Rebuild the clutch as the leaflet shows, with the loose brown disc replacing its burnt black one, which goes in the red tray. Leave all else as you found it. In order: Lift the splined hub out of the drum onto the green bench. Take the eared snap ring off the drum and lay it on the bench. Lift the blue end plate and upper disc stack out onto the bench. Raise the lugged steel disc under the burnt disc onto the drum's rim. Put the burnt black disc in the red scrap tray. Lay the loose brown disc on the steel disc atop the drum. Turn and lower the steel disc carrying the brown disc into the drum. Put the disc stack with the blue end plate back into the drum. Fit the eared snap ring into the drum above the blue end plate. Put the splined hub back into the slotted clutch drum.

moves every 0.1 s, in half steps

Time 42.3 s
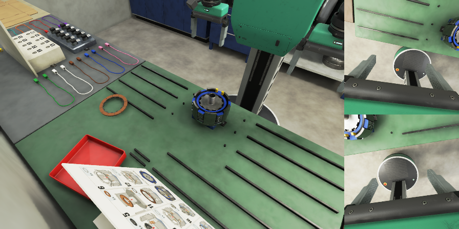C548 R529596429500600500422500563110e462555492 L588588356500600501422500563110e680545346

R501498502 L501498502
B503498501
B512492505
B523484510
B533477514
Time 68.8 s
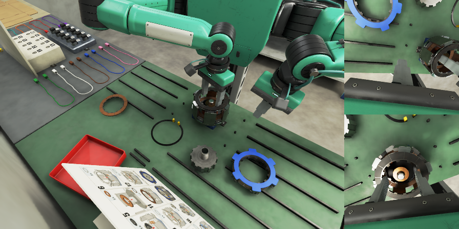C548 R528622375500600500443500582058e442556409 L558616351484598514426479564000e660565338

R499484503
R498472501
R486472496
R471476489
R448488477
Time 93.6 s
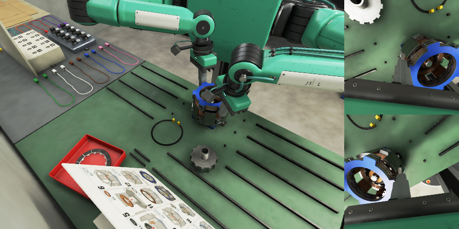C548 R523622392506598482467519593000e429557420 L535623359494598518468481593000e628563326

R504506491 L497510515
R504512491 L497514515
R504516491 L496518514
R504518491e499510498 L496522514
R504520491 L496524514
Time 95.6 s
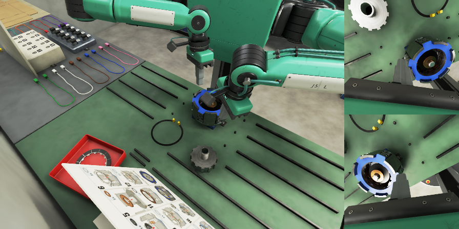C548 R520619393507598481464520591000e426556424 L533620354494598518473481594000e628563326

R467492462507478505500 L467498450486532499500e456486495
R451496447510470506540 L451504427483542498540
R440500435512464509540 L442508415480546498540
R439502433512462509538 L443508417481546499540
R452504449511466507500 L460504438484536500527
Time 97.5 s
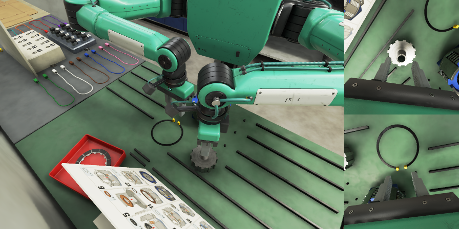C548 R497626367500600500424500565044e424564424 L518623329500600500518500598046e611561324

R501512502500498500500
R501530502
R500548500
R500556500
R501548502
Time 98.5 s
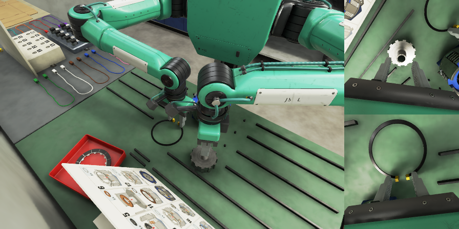C548 R497641366500600500423500564044e424573423 L518623329500600500518500598046e611561324

hold
R501498502500500500490
R501498502500500500490
R501496502500500500490
R499484503
R499466503
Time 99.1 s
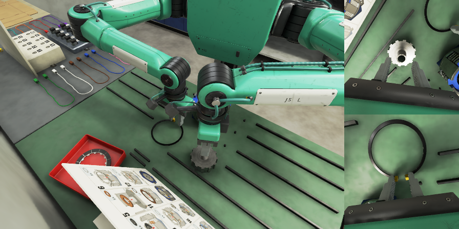C548 R497640367500600500423500564030e424572423 L518623329500600500518500598046e611561324

R501442502
R501420502e501454506
R501410502
R504410502
R518426511
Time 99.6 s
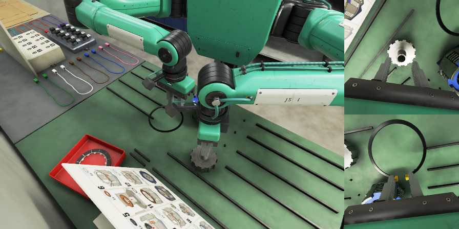C548 R498619367500600500423500564030e424561425 L518623329500600500518500598046e611561324

R537448520
R566472531
R593492541
R607500547e555482450
R609502550500502500500
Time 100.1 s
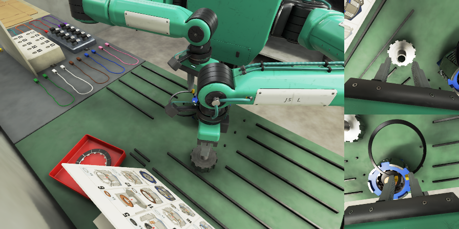C548 R518612376500600500423500564030e434554416 L518623329500600500518500598046e611561324

R598502547
R581504541
R555512528
R531520517
R512526509
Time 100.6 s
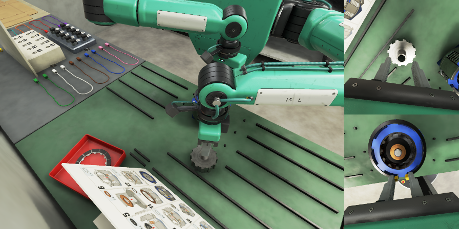C548 R537616385500600500424500565030e447553406 L518623329500600500518500598046e611562324

R503528505
R499526503
R501518502
R501508502
hold
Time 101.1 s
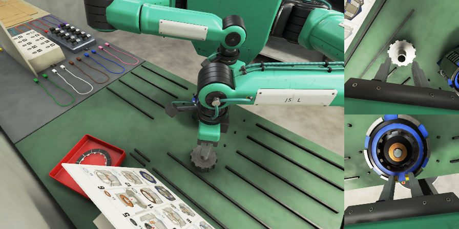C548 R538622385500600500424500565030e448556405 L518623329500600500518500598046e611561324

hold
R499500503500500500512
hold
hold
hold
R499490503 L499504503
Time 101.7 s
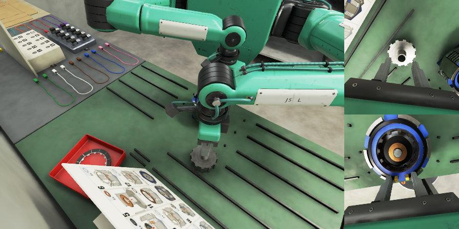C548 R538622385500600500424500565042e448556405 L518623329500600500518500598046e611562324

R498478501 L499518503500502500500
R496476498500496500540 L499536503
R494484494500488500540 L499554503
R486492487499474498540e488504507 L499556503
R477498476499458498530e480514509 L499542503
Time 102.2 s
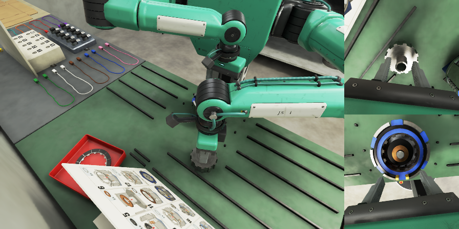C548 R536618383500600500418500557086e446555406 L518634329500600500519500598046e610567323

R471500470500450500500e483518507 L499524503
R471502470500448500500
R478504478500458500500 L501502502500500500460
R485508486500474500500 L501502502500500500460
R492516493498488501500 L501502502500500500460
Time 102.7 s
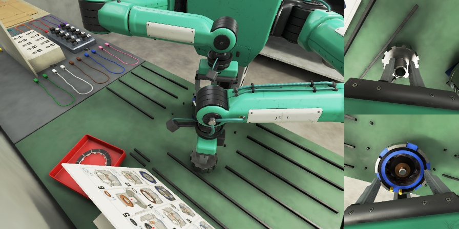C548 R530619375500600500402500520097e442559408 L518637329500600500519500598026e610569323

R497524499
R499522503500500500500
R499516503
R499510503
R501514502
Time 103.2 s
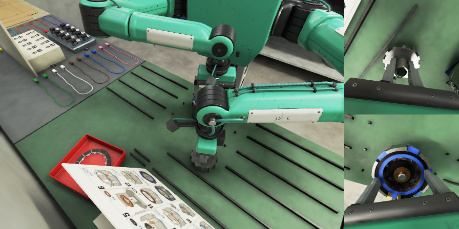C548 R529623375500600500402500518097e442562407 L518637329500600500519500598026e610569323

R501518502
R499522503
R499528503
R499532503
R499534503
hold
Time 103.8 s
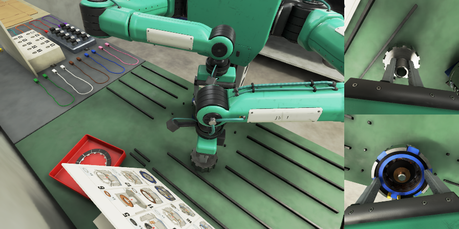C548 R529624375500600499402500518097e442562407 L518637329500600500519500598026e610569323

hold
hold
R501518502 L498486501
R500502504 L498466501
R493474508 L498430501e500462504
R483446519 L501398506e504448507
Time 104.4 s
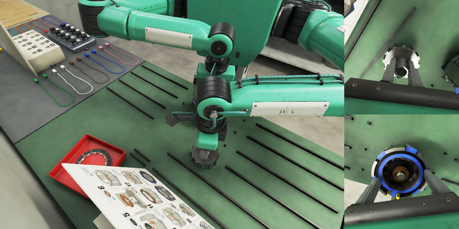C548 R528620376500600501402500518097e442561408 L518627329500600501519499598026e610565324

R461442541498508501500 L505392520e502452508
R437458559500518500500 L507408537498498501500e502460508
R419466572500522500500 L510440554500486500500e504468507
R408468580500524500500 L515466570500472500500e503476505
R405468584500524500500 L522484596500464500500e499480505
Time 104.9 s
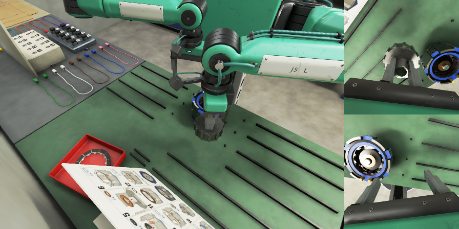C548 R508609393500600499407501536097e424555427 L521610343499600500505500600026e612554326

R408468585500522500500 L526494619500460500500e494478506
R416472578501520502500 L529500624500460500500e490478506
R428474567501518502500 L528500618500464500500e481476506
R450482545503512501500 L522500591502470499500e478480506
R469490527503508501500 L516500565502476499500e481486504
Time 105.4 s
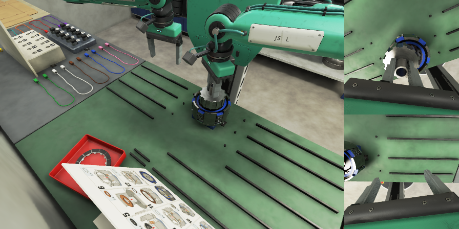C548 R488602410500600500413501550097e409554456 L528610372500600500471500596026e609548328

R488496511 L511510540500486500500e485496502
L508518526500494500500e488502500
L505522513
R501498502 L503522505
L502512503
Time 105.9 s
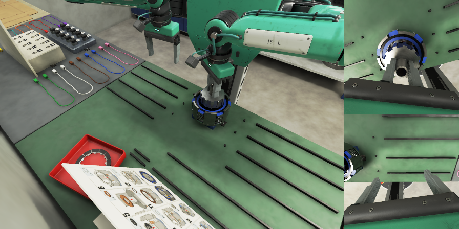C548 R487602411500600500414500551097e408554459 L529616377500600500467500594026e606548328

hold
L501496502
hold
hold
L501496502
hold
L503496501
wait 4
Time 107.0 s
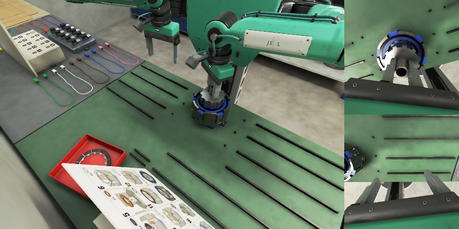C548 R487602411500600500414500551097e408554459 L529616377500600500467500594026e606549327

L499498503501502502500
L499502503
L501504502
L503506501
L502506503
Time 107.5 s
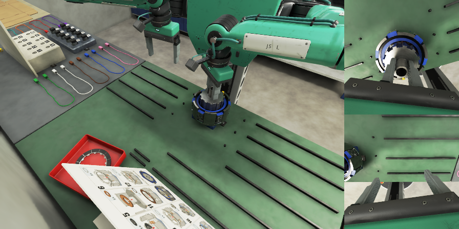C548 R487602411500600500414500551097e408554459 L529618377500600500468500595026e606550327

L501506502
L501506502
L503506501
L503504501
L501504502
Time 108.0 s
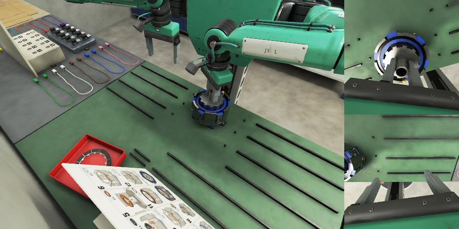C548 R487602411500600500414500551097e408554459 L529621377500600500468500595026e606552327

L501506502
L501506502
L503504501
L504504502
L502506503
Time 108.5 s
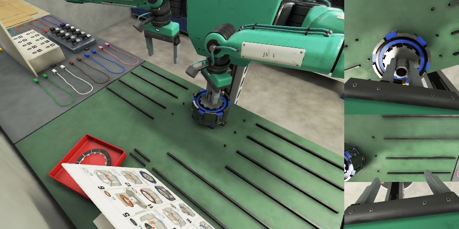C548 R487602411500600500414500551097e408554459 L529624377499600500468500595026e605553326

L501506502
L501506502
L501504502
hold
L503498501
L503500501
hold
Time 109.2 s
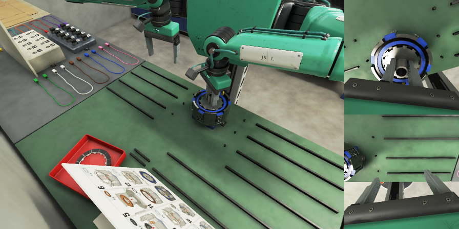C548 R487602411500600500414500551097e408554459 L529626377500600501468499595026e605555326

hold
hold
hold
L503496501
hold
L501496502
hold
L501498502500500500520
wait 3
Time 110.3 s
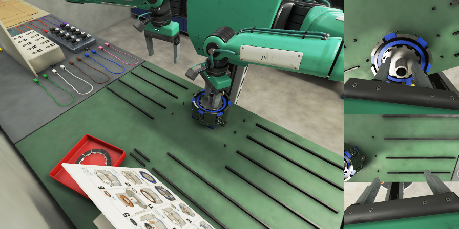C548 R487602411500600500414500551097e408554459 L529626377500600500468499595046e605555326

L501496502
L503488501
L504470500
L507446501
L519430496
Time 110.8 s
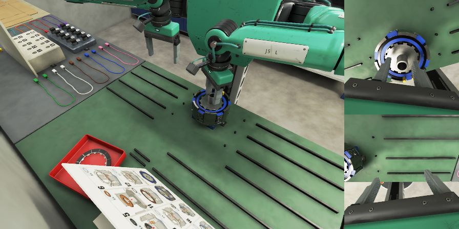C548 R487602411500600500414500551097e408554459 L529619376500600500468499595046e607552327

L541426483
L560430475500498500500
L564440475e584482514
L554452478
L538466485
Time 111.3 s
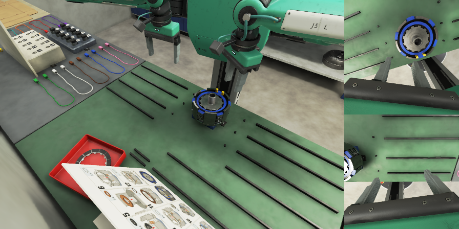C548 R488602411500600500414500551097e408554459 L543602370499600500467499594046e627546330

L521482493
L508492498
hold
hold
hold
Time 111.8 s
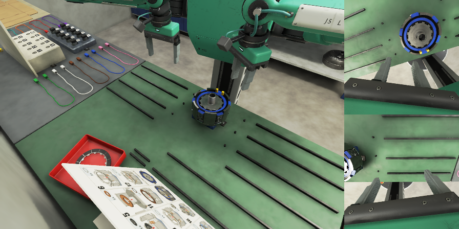C548 R487602411500600500414500551097e408554459 L546599369500600500467500594046e630546331

hold
hold
hold
hold
hold
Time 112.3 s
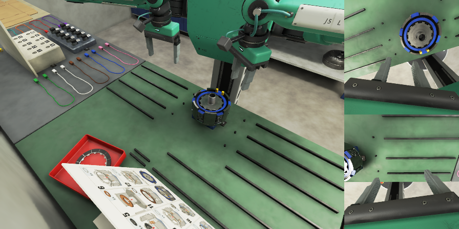C548 R487602411500600500414500551097e408554459 L546599369500600500467500594046e630546331

done
